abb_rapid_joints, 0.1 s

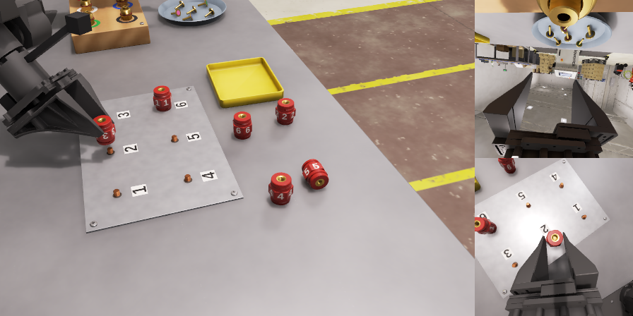R joints 68 -6 143 50 130 -98, 263 -182 52, 56 -34 -76, -27 -94 22, 32. L joints -1 -39 155 1 86 -6, 358 296 106, 89 -6 -46, 10 99 7, 75. Camera 395 -759 435, 8 78 -63, 99 -12 -2
T_ROB_R: MoveAbsJ [67.7,-5.6,143.1,50.4,130.0,-97.9], vmax, fine, tool0;
T_ROB_R: g_MoveTo 32.3;
T_ROB_L: MoveAbsJ [-0.6,-38.6,154.6,1.4,85.9,-6.4], vmax, fine, tool0;
T_ROB_L: g_MoveTo 75.0;

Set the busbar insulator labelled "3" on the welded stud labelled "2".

T_ROB_R: MoveAbsJ [67.7,-5.4,143.4,49.9,130.0,-98.2], vmax, fine, tool0;
T_ROB_R: g_MoveTo 22.3;
